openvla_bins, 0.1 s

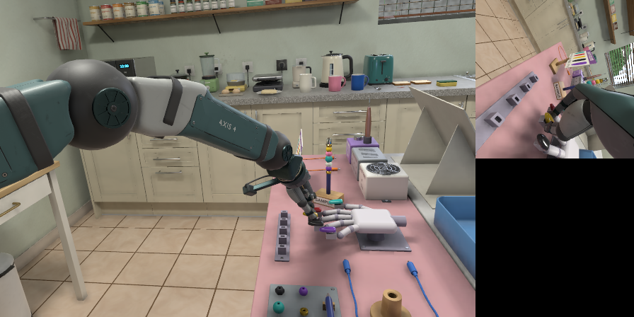R 175 127 801, 46 86 21, 24 -36 90, 2, tips 14 34 124, 16 58 126, 7 45 63. Base. Camera 452, -7 -94 -32

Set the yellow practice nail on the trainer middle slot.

128 129 128 130 126 120 0 128 128 128 128 128 128 128 128 128 128 128 128
